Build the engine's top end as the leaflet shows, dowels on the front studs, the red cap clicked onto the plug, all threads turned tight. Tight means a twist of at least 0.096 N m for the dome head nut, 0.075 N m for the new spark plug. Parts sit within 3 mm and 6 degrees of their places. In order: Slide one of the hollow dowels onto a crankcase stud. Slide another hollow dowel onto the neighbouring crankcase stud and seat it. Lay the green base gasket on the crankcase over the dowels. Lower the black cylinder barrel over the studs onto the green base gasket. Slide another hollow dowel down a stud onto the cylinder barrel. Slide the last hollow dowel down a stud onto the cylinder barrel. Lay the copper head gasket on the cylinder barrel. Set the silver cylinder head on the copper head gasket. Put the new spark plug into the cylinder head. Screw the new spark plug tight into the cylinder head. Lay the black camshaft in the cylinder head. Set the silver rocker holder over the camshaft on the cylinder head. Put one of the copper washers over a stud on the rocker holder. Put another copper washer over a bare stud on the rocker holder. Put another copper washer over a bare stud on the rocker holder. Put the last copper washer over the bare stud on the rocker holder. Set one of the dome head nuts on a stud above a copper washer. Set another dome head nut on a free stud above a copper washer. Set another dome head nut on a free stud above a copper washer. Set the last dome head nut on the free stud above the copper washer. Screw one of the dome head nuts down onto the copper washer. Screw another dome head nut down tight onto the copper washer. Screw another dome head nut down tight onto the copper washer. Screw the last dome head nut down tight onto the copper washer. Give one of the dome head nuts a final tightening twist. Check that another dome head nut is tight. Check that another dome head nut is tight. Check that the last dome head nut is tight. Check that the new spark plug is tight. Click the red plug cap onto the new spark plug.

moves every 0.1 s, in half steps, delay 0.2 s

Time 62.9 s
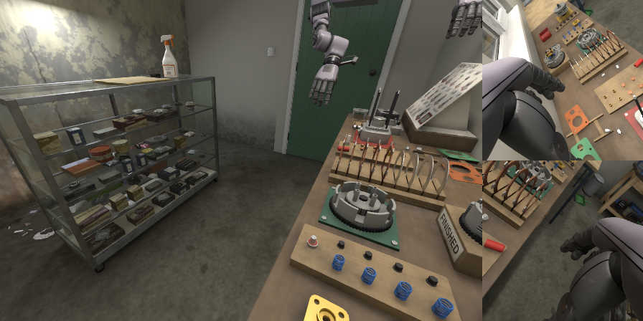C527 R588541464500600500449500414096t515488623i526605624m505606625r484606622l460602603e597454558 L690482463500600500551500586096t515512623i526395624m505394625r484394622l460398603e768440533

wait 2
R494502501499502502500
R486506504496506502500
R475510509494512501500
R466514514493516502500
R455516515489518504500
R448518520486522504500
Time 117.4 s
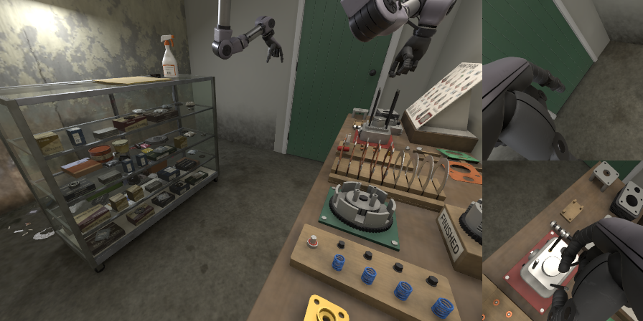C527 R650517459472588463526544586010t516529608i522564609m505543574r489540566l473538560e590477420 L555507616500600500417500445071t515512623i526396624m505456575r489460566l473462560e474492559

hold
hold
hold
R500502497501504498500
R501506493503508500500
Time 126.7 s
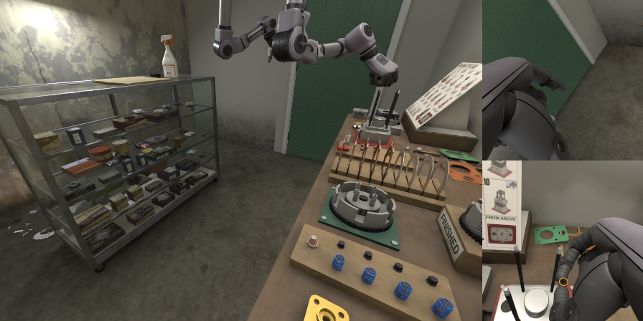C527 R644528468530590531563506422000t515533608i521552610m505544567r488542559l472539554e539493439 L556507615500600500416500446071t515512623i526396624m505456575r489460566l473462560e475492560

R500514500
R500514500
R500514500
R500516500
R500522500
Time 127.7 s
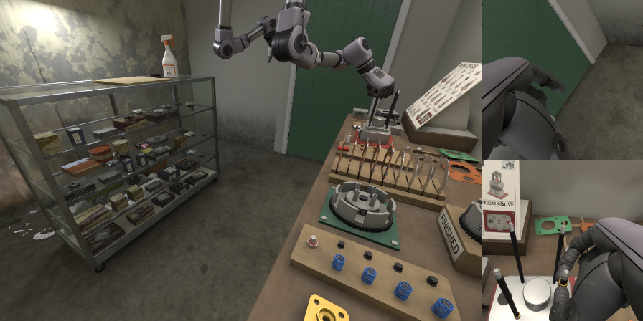C527 R644541467530589533563507422000t515533608i521552610m505544567r488542559l472539554e539493438 L556507615500600500416500446071t515512623i526396624m505456575r489460566l473462560e475492560

R500570500
R500570500
R500566500t502504499i500496497l500499500
R500552500
R500536500r500499501
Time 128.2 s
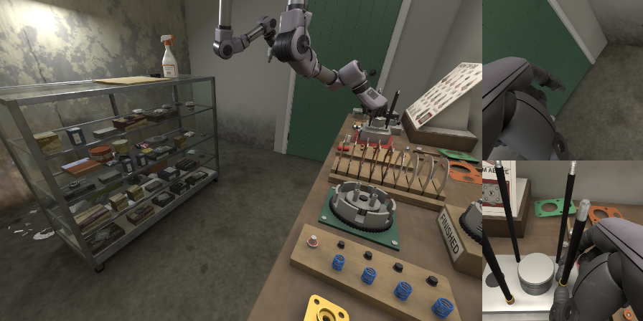C527 R644560467530589533563507422000t515533608i521552610m505544567r488542559l472539554e541493440 L556507615500600500416500446071t515512623i526396624m505456575r489460566l473462560e475492560

R500524500t501503499l500500501
R499516502
hold
R498506499
Rt501504499l500500499
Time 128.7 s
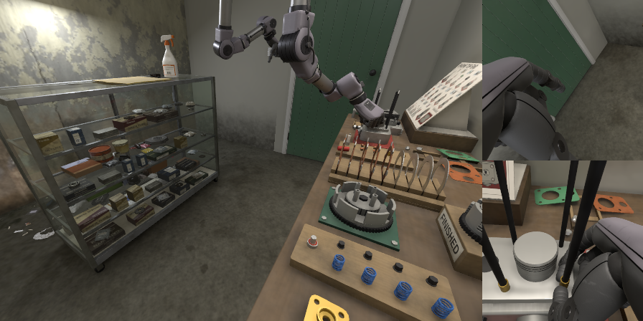C527 R644570468531589533563507422000t516533608i521552609m505544567r488541560l473539555e545494442 L557507616500600500416500446071t515512623i526396624m505456575r489460566l473462560e475492560

Rr500501499
Rt500504499i500497499m500500499
Rt500501500i500499500m500500499r500500499
Rt500499500i500501500m500500501r500499501l500500501
Rm500500501
Rt500499500
Rt499498500i500501499
Rt499496500i500503499
Rt499492500i501510500m500500502r500500502l500500501
Rt498492501i501511501m500499504r500499503l500499503
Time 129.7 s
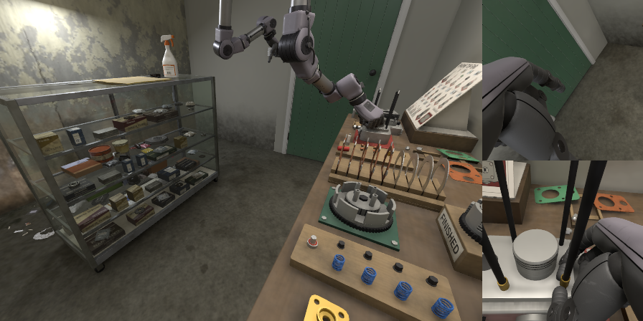C527 R644570467530589533563507422004t517530608i522554609m505544568r489541561l473539555e545494442 L556507616500600500416500446071t515512623i526396624m505456575r489460566l473462560e475492560

Rt498493501i500508501m500499505r500499504l500499503
Rt499497501l500499503
Rt500502500i500502501m500500503r500500502
Rt500505500i500502501
Rt500505500r500500501
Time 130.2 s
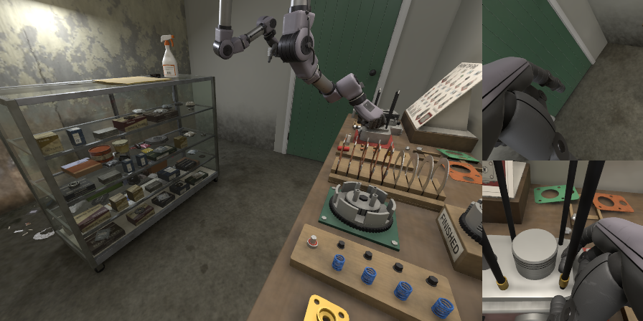C527 R644570467530589533563507422016t515523609i522564609m505543573r489540565l473537559e545494442 L556507616500600500416500446071t515512623i526396624m505456575r489460566l473462560e475492560

Rt500504500
Rt500500499i500501500
Rt501502498i500497499m500500498r500500499l500500499
R500500500m500500497r500500497l500500498
R500496500m500500497l500500497
R500490500t500502500i500498500m500500497r500500497
R500488500t499501501i500502501m500500503r500500503l500500502
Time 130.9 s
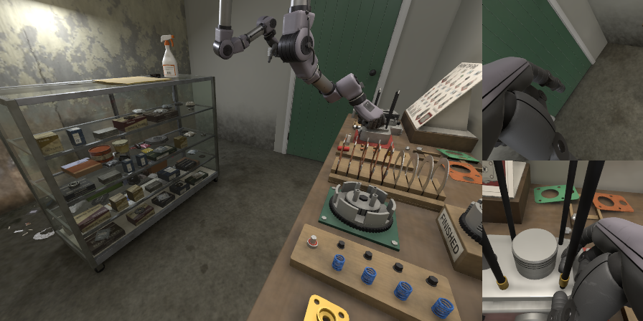C527 R644570467530589533563507422011t516527607i522562609m505543573r489540565l473537558e545494442 L556507616500600500416500446071t515512623i526396624m505456575r489460566l473462560e475492560

R500488500i500503501l500500503
hold
hold
hold
hold
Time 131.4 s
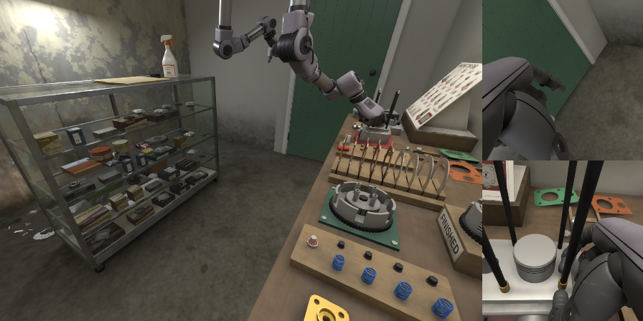C527 R644568467530589533563507422010t515529608i522564609m505543574r489540566l473537559e544494442 L556507615500600500416500446071t515512623i526396624m505456575r489460566l473462560e475492560

hold
R500498500
hold
hold
R501500498
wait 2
Rt501502500i500499500
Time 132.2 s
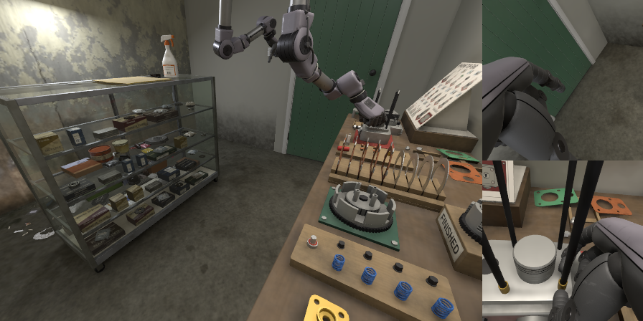C527 R644568467530589533563507422010t515529608i522564609m505543574r489540566l473537559e544494442 L556507616500600500416500446071t515512623i526396624m505456575r489460566l473462560e475492560

Rt500506500i499495500
Rt500505500
Ri500495500
R500500500498500499500t500497500i499495500
Ri499495500
Ri499495500
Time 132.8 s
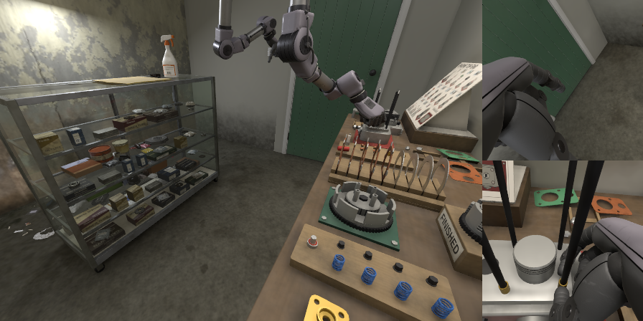C527 R644568467531589533563507422003t515532608i522559609m505543574r489540566l473537559e544494442 L556507616500600500416500446071t515512623i526396624m505456575r489460566l473462560e475492560

Ri499495500
Rt500502500i500499500
Rt501512496i499493495m500500498r500500499l500500499
Rt503523489i499484486m500500497r500500497l500500498
Rt505530481i498476477m500500497l500500497
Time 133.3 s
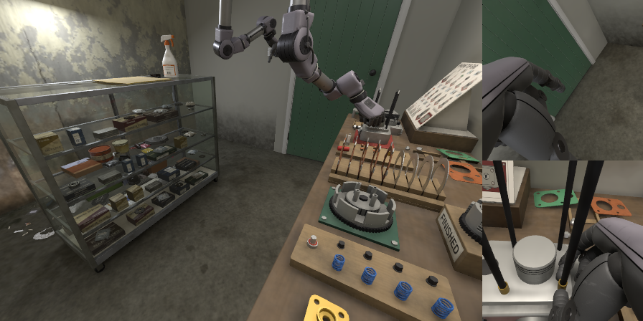C527 R644568467531589532563506422003t515530608i521553610m505543574r489540566l473537559e544494442 L556507615500600500416500446071t515512623i526396624m505456575r489460566l473462560e475492560

Rt506531479i498474474m500500497r500500497
Rt507532478i498473473m500500497r500500497l500500498
R500502500i498472473m500500497r500500497l500500498
R500506500m500500497r500500497l500500498
R501508498i498471472m500500497r500501497l500500498
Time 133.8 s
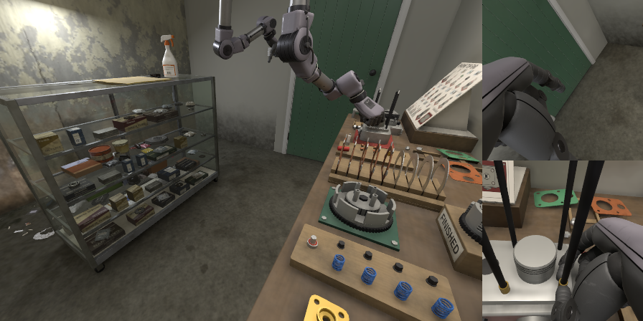C527 R644568467531589532563506422000t514535608i521553609m505544569r489540562l473537556e544494442 L556507616500600500416500446071t515512623i526396624m505456575r489460566l473462560e475492560

R500510497
R501508496i498471470m500500497r500501498l500501498
Rt511530478i499478477m500500497r500501498
R500504474t510527482i500491496
Ri500494502m500501498r500501499l500501499
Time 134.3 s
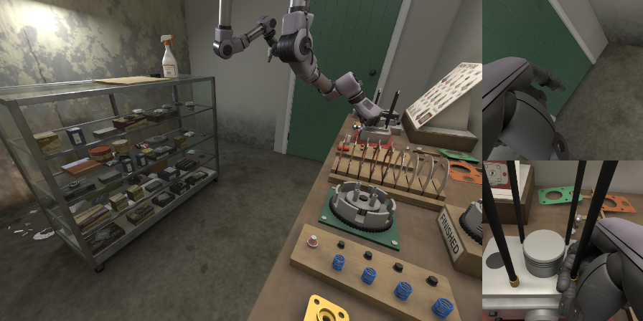C527 R644569471531589533563507423000t511544604i520533595m505544566r488541558l473538553e544494443 L556507617500600501416500446071t515512623i526396624m505456575r489460566l473462560e475492560

Rt511527480i500494499r500501499
Rt511527477i500494494r500501499l500501499
Rl500501499
hold
Rt511526478i500495495
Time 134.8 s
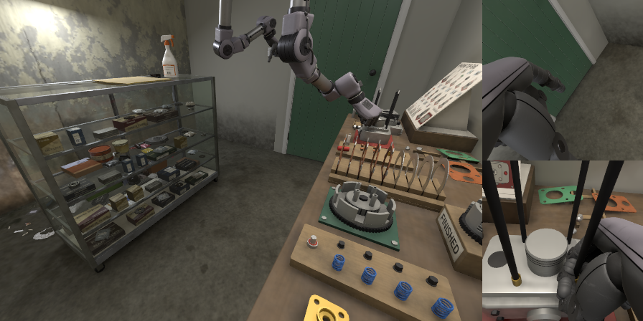C527 R644569471531589533563507422000t511546606i520529596m505545563r488543556l472539551e545494444 L556507617500600501416500446071t515512623i526396624m505456575r489460566l473462560e475492560

Rt508515488i501506503m500500502r500499503l500499502
Rt505495499i502524512m500499508r500499506l501498506
Rt503484503i503531514m500499507r500498509l500499506
Rt503481503i503531513m500499508r500498507l500500506
Rt503488501i502527511m500500506r500499505l500499504
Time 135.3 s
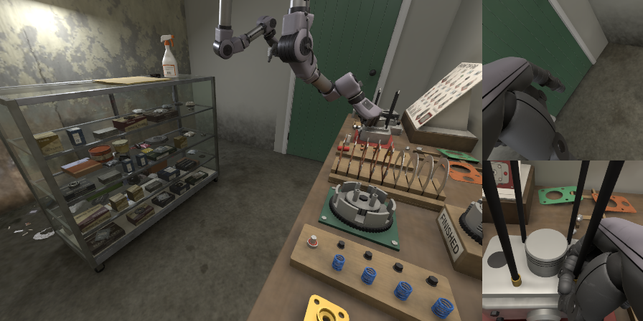C527 R644569470531589533563506422000t512543607i520537597m505544567r488542560l473538555e545494444 L556507616500600501416500446071t515512623i526396624m505456575r489460566l473462560e475492560

Rt502495499i501513504m500500504
Rt501499499i500502501
Ri500498500
Rt500501500
hold
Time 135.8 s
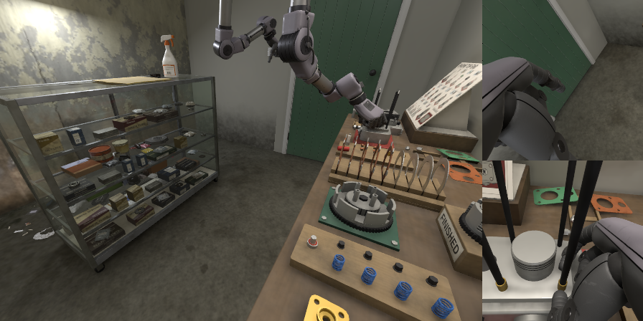C527 R644570467531589532563506422012t516528608i523565610m505543574r489540566l473537560e544494442 L556507615500600500416500446071t515512623i526396624m505456575r489460566l473462560e476492560

Ri500499500
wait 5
R494496495
R487490490
R481484479
R478478470499500502500
